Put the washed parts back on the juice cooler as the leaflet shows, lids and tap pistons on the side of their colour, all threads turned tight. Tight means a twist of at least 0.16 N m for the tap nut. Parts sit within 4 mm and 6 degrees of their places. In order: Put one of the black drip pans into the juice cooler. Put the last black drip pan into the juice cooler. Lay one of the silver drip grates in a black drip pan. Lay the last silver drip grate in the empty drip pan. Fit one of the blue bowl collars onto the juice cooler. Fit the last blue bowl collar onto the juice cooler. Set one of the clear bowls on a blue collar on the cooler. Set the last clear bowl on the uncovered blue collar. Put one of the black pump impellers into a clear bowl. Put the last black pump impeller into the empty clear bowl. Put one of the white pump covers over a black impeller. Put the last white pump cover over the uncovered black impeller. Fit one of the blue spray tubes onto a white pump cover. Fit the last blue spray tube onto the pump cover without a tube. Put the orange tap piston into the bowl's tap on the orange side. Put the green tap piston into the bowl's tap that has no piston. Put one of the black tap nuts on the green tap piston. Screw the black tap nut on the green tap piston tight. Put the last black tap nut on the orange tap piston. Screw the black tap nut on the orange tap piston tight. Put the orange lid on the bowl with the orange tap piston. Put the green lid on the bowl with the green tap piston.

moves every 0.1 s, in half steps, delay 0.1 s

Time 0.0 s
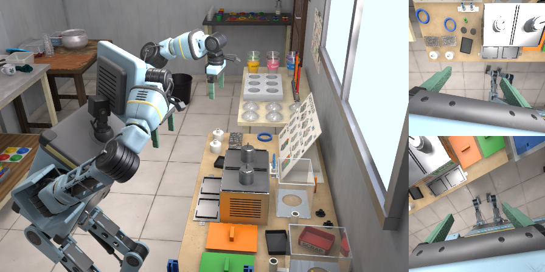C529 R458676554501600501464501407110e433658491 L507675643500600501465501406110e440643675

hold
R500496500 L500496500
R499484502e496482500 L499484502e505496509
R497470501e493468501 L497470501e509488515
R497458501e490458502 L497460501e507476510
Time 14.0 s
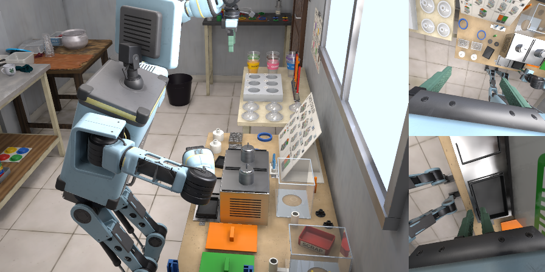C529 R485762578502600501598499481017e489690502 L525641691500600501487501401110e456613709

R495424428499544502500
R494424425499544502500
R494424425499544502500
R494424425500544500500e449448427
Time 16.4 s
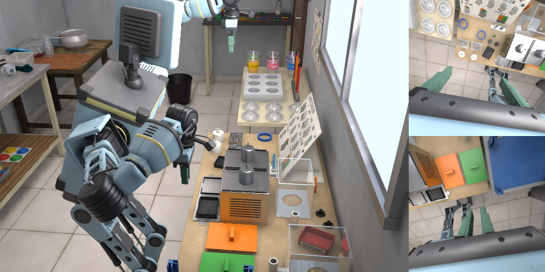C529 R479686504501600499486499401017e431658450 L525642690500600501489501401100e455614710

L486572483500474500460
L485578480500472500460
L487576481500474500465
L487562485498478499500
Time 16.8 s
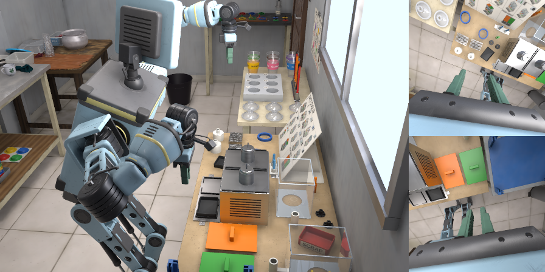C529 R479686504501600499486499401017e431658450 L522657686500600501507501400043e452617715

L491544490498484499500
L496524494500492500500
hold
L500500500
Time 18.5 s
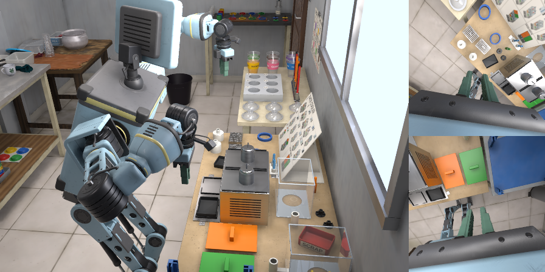C529 R479686504501600499486500401017e431658450 L516676698501600501545500411022e444626725

L482552540499470502500
L479558537499470502500
L480564530497470503500e478546525
L480568522497470503500e485552524
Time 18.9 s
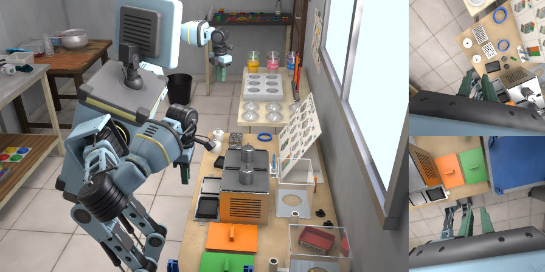C529 R479686504501600499486500401017e431658450 L512687707500600500564500424022e439635730

L481574513498472504500e490554522
L483576503498474505500e494554519
L485576494496476505500e499556517
L488576484496478505500e504560515
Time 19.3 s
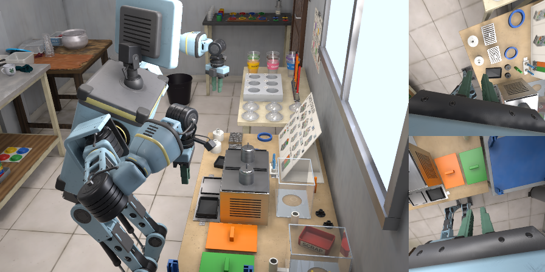C529 R479686504501600499486500401017e431658450 L508703710498600496580500439022e436646735

L492576474498480505500e512560512
L494576464498482505500e518556508
L497568457498484504500e520550504
L497564453499488502500e523550502
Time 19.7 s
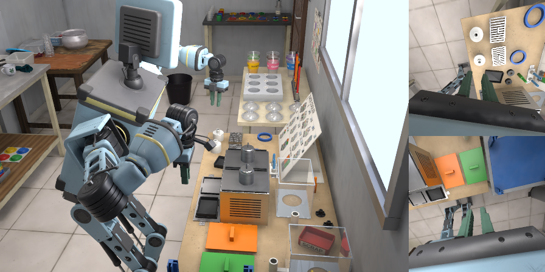C529 R479686504501600499486499401017e431658450 L506720704495600493588501453022e438659738

L497560446499490502500e528548501
L499550443500492500500e534540498
L499546443502494501500
L499542443502494501500
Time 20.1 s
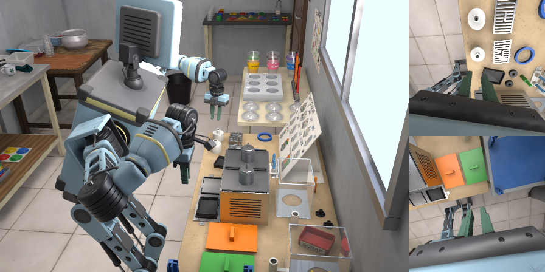C529 R479686504501600499486499401017e431658450 L506733693494600492592502460022e444669738

L501536444503496499500e538526493
L499532447503498499500e537516490
L498528445503498497500e541512487
L496524450503498497500e540510485
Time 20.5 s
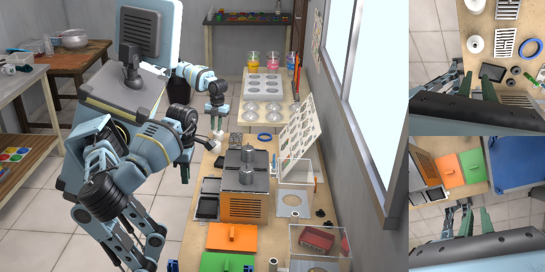C529 R479685504501600499486499401017e431658450 L506742681494600493593503463022e452676736

L499518458503500497500e531510490
L498516464503500497500e532508486
L496514470503500497500e527502488
L497508472504500495500e525500489
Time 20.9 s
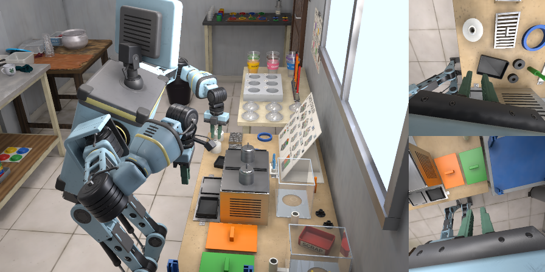C529 R479686504501600499486499401017e431658450 L505746671496600496593502464022e460678733

L497508477e522498490
L497508481502500496500e517498492
L499504487502500496500e514496493
L498502490
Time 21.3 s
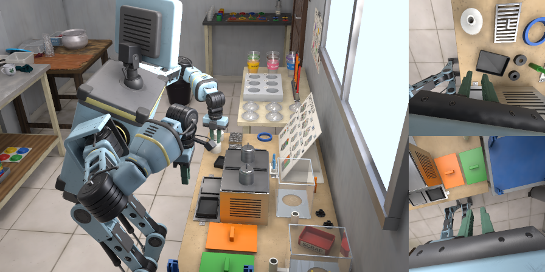C529 R479686504501600499486499401017e431658450 L505748666500600499593500464022e465678730

hold
L501500498502502501500
hold
hold
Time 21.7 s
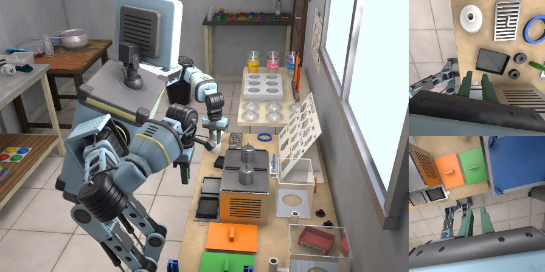C529 R479686504501600499486499401017e431658450 L504748665500600500593500464022e467677730

L500500500
hold
L500510500
L500526500
L498544499
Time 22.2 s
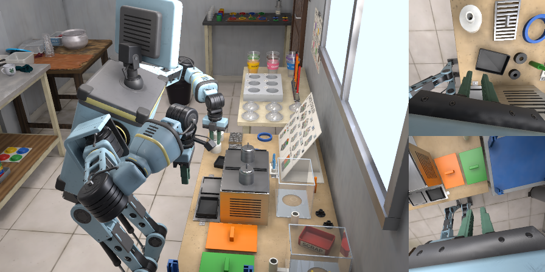C529 R479686504501600499486499401017e431658450 L505749664500600500593500463022e467678729

L497562501499500497500
L497568501
L500556500
L500534500
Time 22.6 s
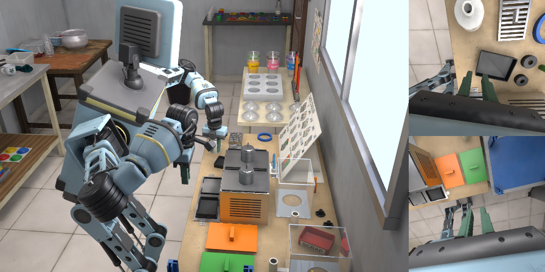C529 R479686504501600499486499401017e431658450 L504761665501600500593499463022e468682728

L500514500
hold
L500500500
hold
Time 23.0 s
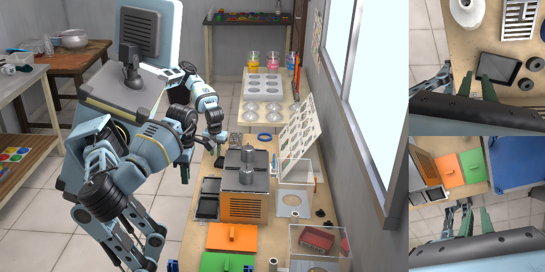C529 R479686504501600499486499401017e431658450 L504766665501600500593499463022e469684728

L500510500
L500532500
L502544501499498502500
L502540501e514510489
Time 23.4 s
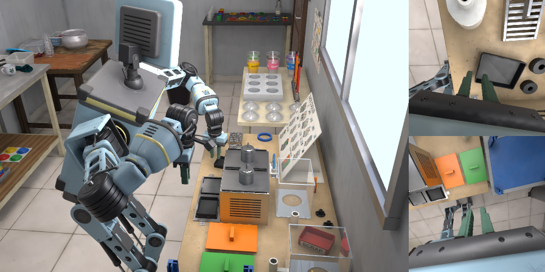C529 R479686504501600499486499401017e431658450 L504771665501600500593499464022e470685727

L501530498500500500500
L500516500
L500508500500500500478
hold
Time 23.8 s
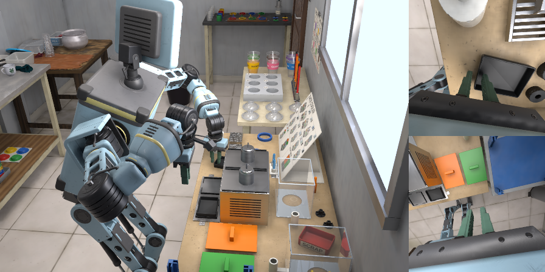C529 R479686504501600499486499401017e431658450 L505776665500600499593500464022e472687725

hold
hold
L498490499
L497468501500502500500
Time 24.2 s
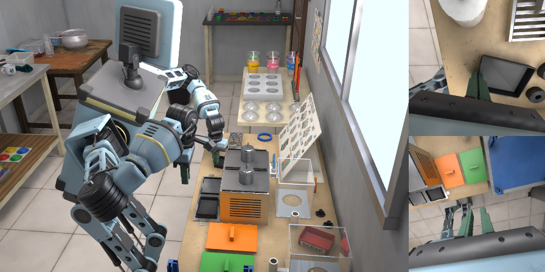C529 R479686504501600499486499401017e431658450 L505776664500600499593500464002e472687725

L488452497500508500500
L465446489500520500500
L445452480500532500500
L432468470500546500500
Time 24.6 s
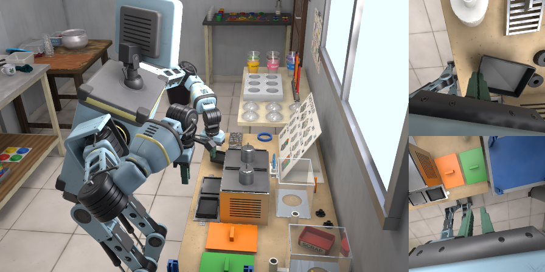C529 R479686504501600499486499401017e431658450 L499766663500600499589499454002e469684728

L433486464500554500500
L446500459500556500500
L461506454500556500500e537514475
L477508453500558500500e548514465
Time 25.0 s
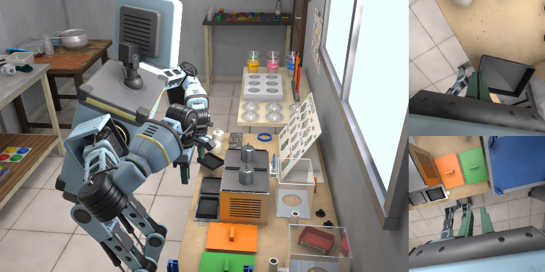C529 R479686504501600499486499401017e431658450 L486764654500600499563499423002e470685727

L496506450500558500500
L514506445499556502500
L530508441500554500500
L546510440500556500500
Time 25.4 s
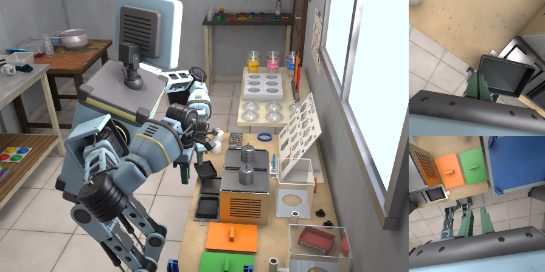C529 R479686504501600499486499401017e432658450 L487765643500600500524500403002e481688718

L553510445500550500500e555498441
L548508456498538499500
L535504470498524499500
L516502488500510500500
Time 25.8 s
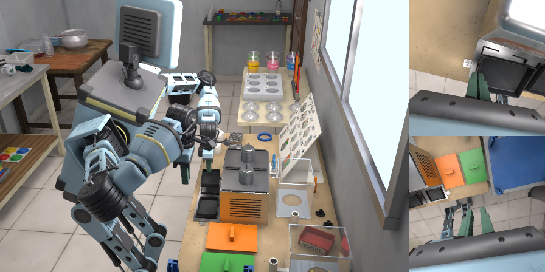C529 R479686504501600499486499401017e431658450 L497767632500600500491500400002e493689706

hold
L500500500498500499500
hold
L500500500500500500500
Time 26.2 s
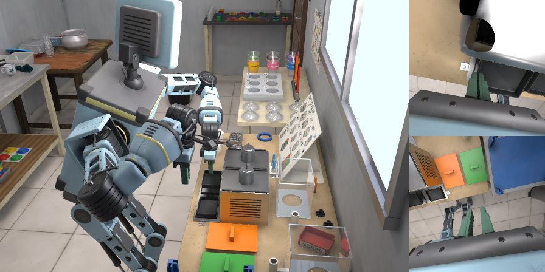C529 R479686504501600499486499401017e431658450 L498767631500600499488499401002e494689704

L499506502
L501518503500502500500
L501526503
L499526502
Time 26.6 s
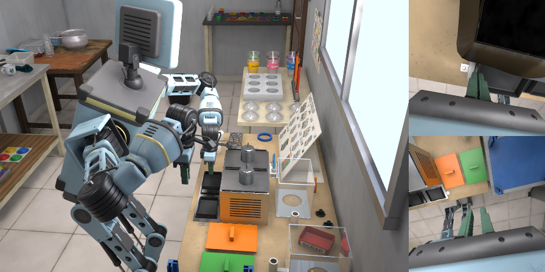C529 R479686504501600499486499401017e431658450 L499770631500600500487500401002e494690704

L499522502
L500520500
L500514500
L500506500
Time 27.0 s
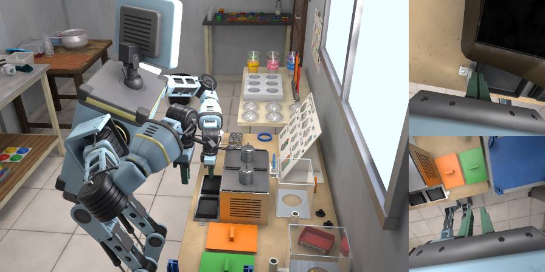C529 R479686504501600499486499401017e431658450 L499775632500600500487500401002e493693704

hold
hold
L500502500500500500515
hold
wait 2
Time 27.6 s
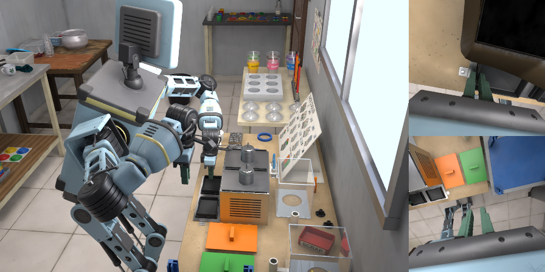C529 R479686504501600499486499401017e431658450 L499775632500600500487500401017e493693703

L500488500
L500462500
L500442509e500464515
L502434529
